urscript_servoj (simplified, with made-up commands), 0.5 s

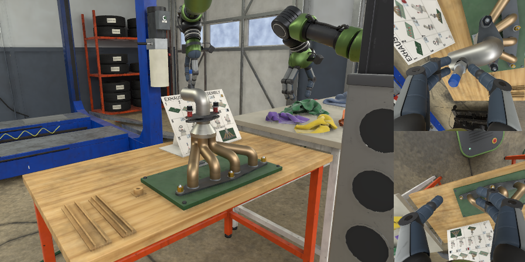R joints 3 -24 132 -42 -109 -96, 289 -301 321, 0 1 -100, 18 98 1, 62, tips 0 -40 145, 12 39 146, -12 39 147. L joints -31 57 29 3 -112 7, 646 -123 362, 22 -10 -97, -88 41 -24, 31, tips 0 25 145, 12 -23 147, -12 -24 147. Torso joints 829. Base. Camera -268 572 453, 76 -60 -25, -62 -79 -1
right: servoj([0.0455, -0.4156, 2.3084, -0.7338, -1.9004, -1.6823])
right: rq_move(129)
right: set_thumb([0.000, -0.040, 0.145])
right: set_index([0.012, 0.039, 0.146])
right: set_middle([-0.012, 0.039, 0.147])
left: servoj([-0.5437, 0.9967, 0.5021, 0.0505, -1.9486, 0.1175])
left: rq_move(191)
left: set_thumb([0.000, 0.025, 0.145])
left: set_index([0.012, -0.023, 0.147])
left: set_middle([-0.012, -0.024, 0.147])
set_torso([0.829])
set_base([0.000, 0.000, 0.0000])

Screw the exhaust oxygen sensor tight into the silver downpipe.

right: set_index([0.012, 0.039, 0.147])
left: servoj([-0.4937, 0.9773, 0.5223, 0.5174, -1.6984, 1.2128])
left: set_middle([-0.012, -0.025, 0.147])
set_base([0.000, 0.000, 0.0001])
